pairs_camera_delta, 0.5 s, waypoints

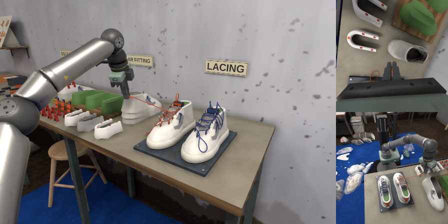R -168 -68 817, 8 77 64, 17 -64 75, 3. Base. Camera 374, 0 -93 -36

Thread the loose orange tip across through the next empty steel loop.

position x=+19 y=+71 z=-25 rotation rx=-13.2 ry=-16.3 rz=-18.9 grip=-2 | base forward=+0 left=+0 turn_left=+0.0
